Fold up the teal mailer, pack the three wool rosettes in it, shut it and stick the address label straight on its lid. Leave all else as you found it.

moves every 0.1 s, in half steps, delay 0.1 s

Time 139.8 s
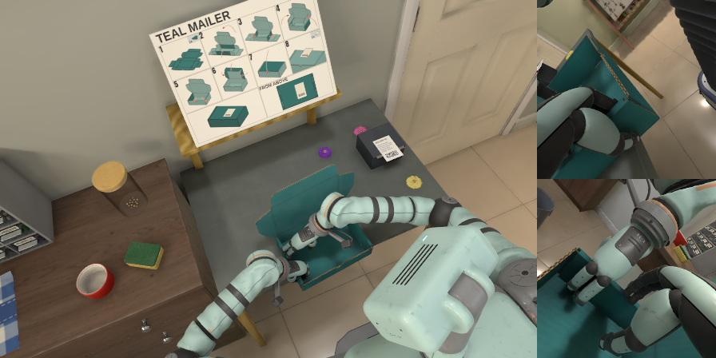C557 R491761353489599503406490467053t513507604i517573605m503572605e587736363 L487774336490599497412490453003t513464603i519448604m504447603e424726273

L498508496500502497500
R500516503i502493501 L497504497500500497500
R502516507 L500502497
R501518511i501493501 L500500497500500500500
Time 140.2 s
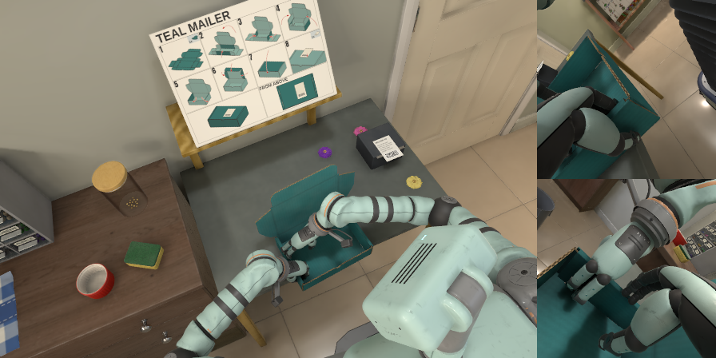C557 R491761353489599503406490467053t513507604i519573605m503572605e587736363 L487774336491600498412491453004t513464603i519448605m504447604e423726272

R501518514
R501518514i499492501 L500502497
R499504510i498499500
R502496504i498504499
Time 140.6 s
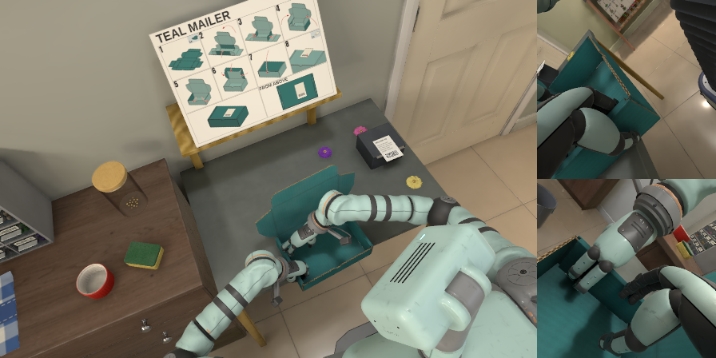C557 R490764356491600503406493466049t513507604i520566606m503571605e587735363 L486773337492600498412491453004t514463603i519447605m504446604e423725272

Ri498505499
R501498499
hold
hold
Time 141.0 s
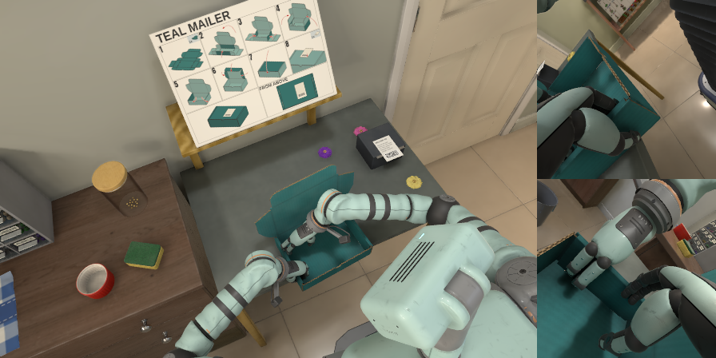C557 R490763356492600504406494466052t513507604i518571605m503571605e586735363 L486773336491600498412491453004t514463603i519447605m504446604e423725272

hold
R504484498 Lt501485493i499510496m500504498
R507470498 Lt500497499i500502500m500501500
R508464497 Lt500501500i500499500m500499500
R507466498 Lt500501500i500499500m500499500
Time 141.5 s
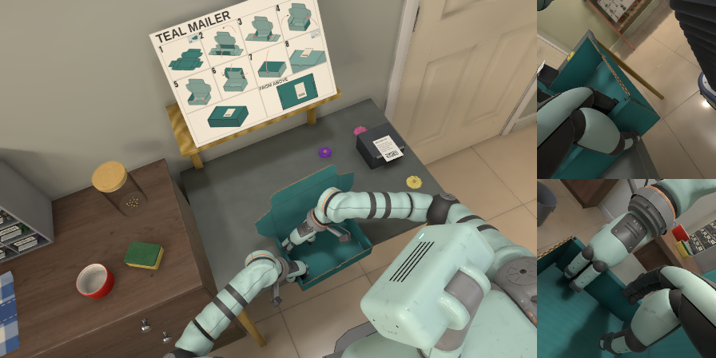C557 R491759356492600504406494467052t513507604i518571605m503571605e587732365 L486773336491600498412491453006t514464603i519446605m504446604e423725272

R506480500 Lt500502500i500498500m500498500
Lt500502500i500498500m500497500
Lt500512500i500492500m500492500
Lt500513501i499492500m500493501
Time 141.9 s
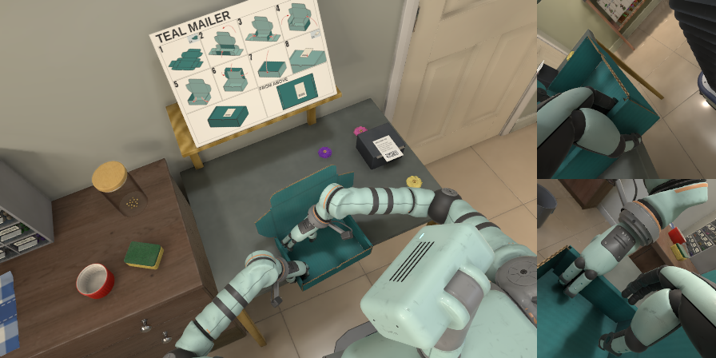C557 R492756356492600504406494467052t513507604i518571605m503571605e587731366 L486774336491600498412491453011t513467603i519444605m504443604e423725272

Lt499511501i499495500m500496501
Li499501500m499500501
R503498500t500495500i500506500m500506500 Lt500508500i500497500m499496500
R507498501501498501500t500489500i500511500m500511500 L503496500t500513500i500491500m500490500
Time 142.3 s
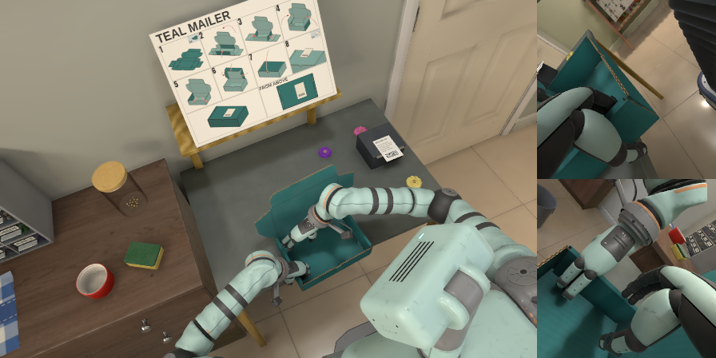C557 R492756356492600504406494466052t513507604i518572605m503572605e587731366 L486774336491600498412491453029t513480604i518438605m504437605e423725272

R520500510504492501500t500485499i500513500m500515500 L503478500t500517500i500485500m500485500
R538502521507484498500t500487499i500510500m500513500 L501448499t500518500i500483500m500483500
R547506526510480498500i500506499 L503428497t500516500i500483500m500483500
R544510526510482501500i500503499 L504420498t500515498i500488498m500487499
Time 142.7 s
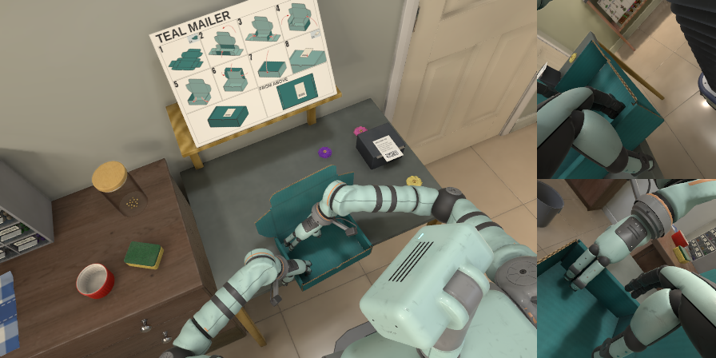C557 R497757360492599508409495458081t513491604i518587605m503588605e593730367 L486767336491600498412491453066t513499605i518420605m503420605e421719273

R533520526516486503500 L499432499i500494499m500493500
R519536530522490509500e523534483 L494458497500500497500t500505499
R507550531520492510500 L486478498501500496500i500499500
R500558527513492506500 L471486496501500496500
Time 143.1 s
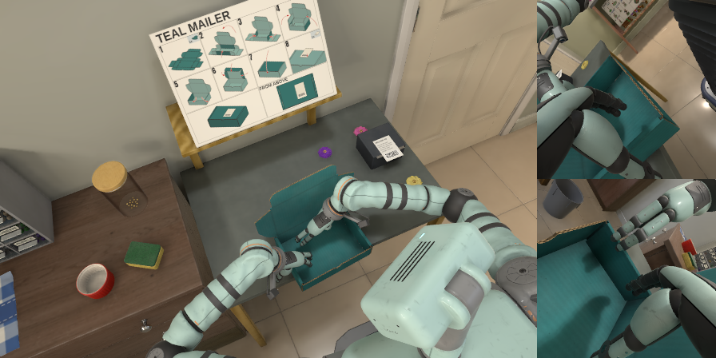C557 R503763367486597519414497449081t513489603i518587605m503590605e599736364 L485755336492600498412492453081t513511603i518411604m503410605e419712273

R494554524506492503500 L459490495504500493500
R491542525503492500500 L449494497505500491500
R489526530 L443496498504500490500
R485508538500500500500 L439498499505500488500
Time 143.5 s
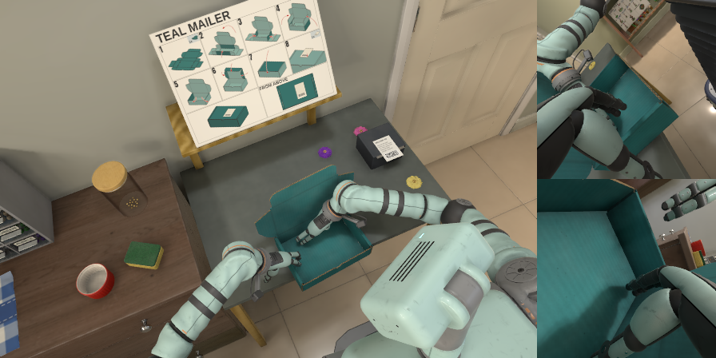C557 R501775373483596522417498444081t513489603i518587605m503590605e596740362 L475753336498600501412499453081t513511603i518411604m503410605e417709263

R486498546500504500500 L439498502505500488500e499504465
R487496550500506500500 L444498506506498490500
R490496550501506501500 L451496510506498490500
R491496543501506501500 L460496515506500490500
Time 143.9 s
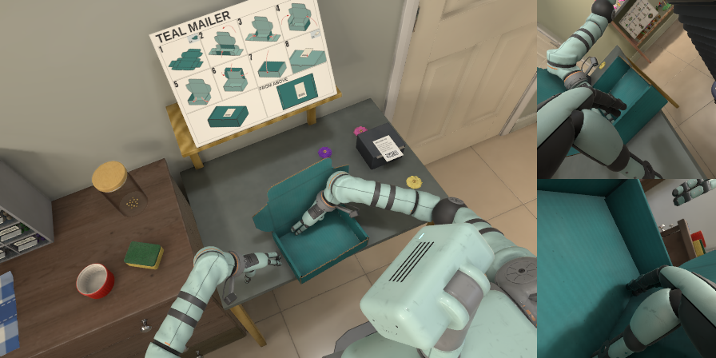C557 R497775384484596522416498446081t513489603i518587605m503590605e590736363 L462753337508600505412509453081t513511603i518411604m503410605e417709256

R495496533500508500500 L470496522505500491500
R501496520499508499500 L478494528505500491500
R507490501494508495500 L481490537504500490500
R514484481484508491500 L478490542505498488500
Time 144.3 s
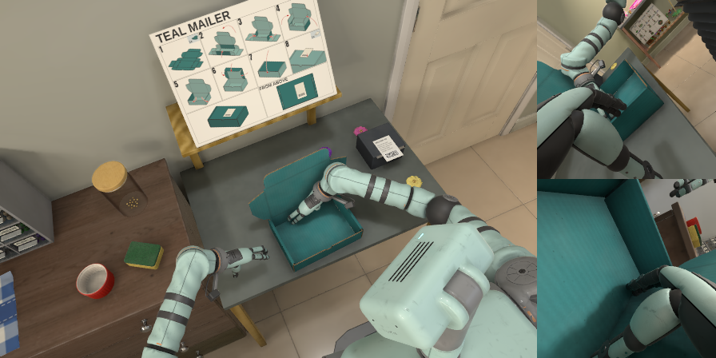C557 R496775390486597522413498451081t513489603i518587605m503590605e588734364 L455752343516598509413518454081t513511603i518411604m503410605e418714259

R523484465478508488500 L477490547506498490500
R530488457477506487500 L474490550506500490500
R533494451480506490500 L476490551506500490500
R538500448483506492500 L477490549506498490500
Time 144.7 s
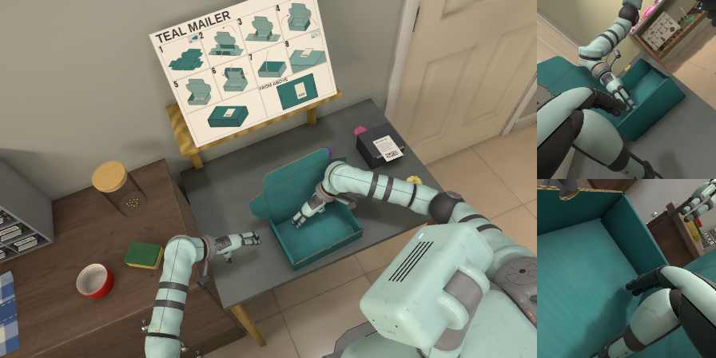C557 R501773382495600507410499456081t513489603i518588605m503590605e592734365 L450751354525596513416528454081t513511603i518411604m503410605e420718269

R532506459486504495500 L480490544505498491500
R519512479 L482492538505500494500
R507516493 L487494529504500496500
R503518497 L491494519503498497500
